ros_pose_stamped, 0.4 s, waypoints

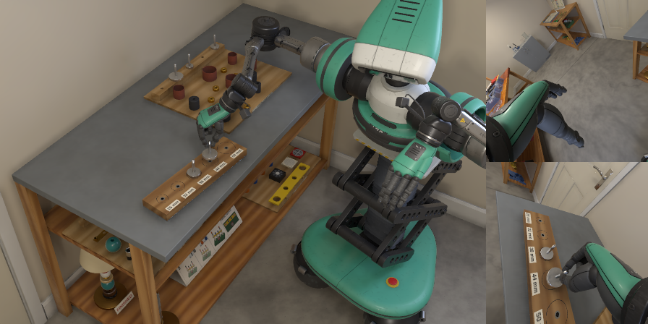R 508 -372 106, 4 -3 -100, 86 -51 5, 0, tips 16 37 124, 16 55 125, 6 45 63, -10 43 56, -22 42 51. L 441 250 308, 0 0 -100, -100 0 0, 96, tips 15 12 123, 21 -106 124, 4 -106 125, -13 -107 122, -28 -104 102. Base. Camera 1440 750 1337, -52 -54 -67, -73 69 1
right_pose: {position: {x: 0.5083, y: -0.3722, z: 0.1062}, orientation: {x: 0.868, y: 0.496, z: 0.011, w: 0.024}}
right_gripper: {position: 0.0000}
right_thumb: {thumb_x: 0.0157, thumb_y: 0.0372, thumb_z: 0.1239}
right_index: {index_x: 0.0161, index_y: 0.0552, index_z: 0.1254}
right_middle: {middle_x: 0.0062, middle_y: 0.0450, middle_z: 0.0631}
right_ring: {ring_x: -0.0100, ring_y: 0.0431, ring_z: 0.0558}
right_little: {little_x: -0.0219, little_y: 0.0420, little_z: 0.0505}
left_pose: {position: {x: 0.4407, y: 0.2497, z: 0.3082}, orientation: {x: 0.707, y: -0.707, z: 0.000, w: 0.000}}
left_gripper: {position: 0.0960}
left_thumb: {thumb_x: 0.0151, thumb_y: 0.0120, thumb_z: 0.1231}
left_index: {index_x: 0.0211, index_y: -0.1057, index_z: 0.1242}
left_middle: {middle_x: 0.0040, middle_y: -0.1062, middle_z: 0.1253}
left_ring: {ring_x: -0.0125, ring_y: -0.1069, ring_z: 0.1215}
left_little: {little_x: -0.0281, little_y: -0.1044, little_z: 0.1022}
base: {forward: 0.0000, left: 0.0000, turn_left: 0.000}

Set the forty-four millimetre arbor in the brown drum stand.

right_pose: {position: {x: 0.5089, y: -0.3722, z: 0.0984}, orientation: {x: 0.868, y: 0.496, z: 0.007, w: 0.022}}
right_thumb: {thumb_x: 0.0179, thumb_y: 0.0462, thumb_z: 0.1209}
right_index: {index_x: 0.0171, index_y: 0.0462, index_z: 0.1218}
right_middle: {middle_x: 0.0061, middle_y: 0.0449, middle_z: 0.0629}
right_ring: {ring_x: -0.0102, ring_y: 0.0434, ring_z: 0.0557}
right_little: {little_x: -0.0212, little_y: 0.0412, little_z: 0.0512}
left_pose: {position: {x: 0.4407, y: 0.2497, z: 0.3084}, orientation: {x: 0.707, y: -0.707, z: 0.000, w: 0.000}}
base: {forward: 0.0001, left: 0.0001, turn_left: 0.000}
